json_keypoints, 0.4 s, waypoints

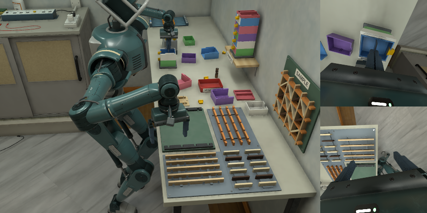R 343 -488 246, 0 0 -100, -90 -43 -1, 110. L 199 490 129, -2 8 -100, -98 -19 1, 2. Base. Camera 456 -1285 960, -14 80 -59, 99 17 -1
{"right": {"points": [342.7, -488.7, 366.2, 402.0, -460.4, 246.6, 284.5, -516.1, 245.9]}, "left": {"points": [202.0, 480.5, 248.9, 188.8, 487.9, 129.4, 210.0, 491.9, 129.3]}, "base": [0.0, 0.0, 0.000]}

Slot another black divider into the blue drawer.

{"right": {"points": [342.8, -488.7, 366.2, 402.1, -460.5, 246.5, 284.6, -516.1, 245.8]}, "left": {"points": [200.4, 488.3, 242.1, 189.5, 487.8, 122.2, 209.2, 491.5, 122.0]}, "base": [-0.1, 0.0, 0.000]}
